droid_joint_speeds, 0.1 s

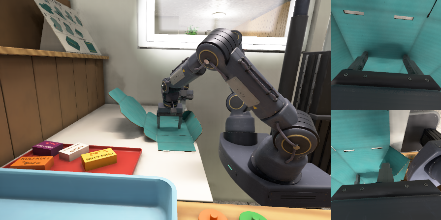R joints 36 5 15 115 3 62 -113, 337 -275 60, -1 42 -91, -100 -2 0, 0. L joints -23 52 27 88 -31 48 -27, 416 -158 17, 1 -32 -95, 100 1 0, 92. Torso joints 399. Base. Camera 462 725 323, -3 -97 -25, -100 2 3

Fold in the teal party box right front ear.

[-0.03, -0.02, 0.02, 0.32, 0.02, -0.30, 0.02, 1.00, 0.00, 0.00, 0.00, 0.00, 0.00, 0.00, 0.00, 0.17, 0.000, 0.000, 0.000, 0.00]
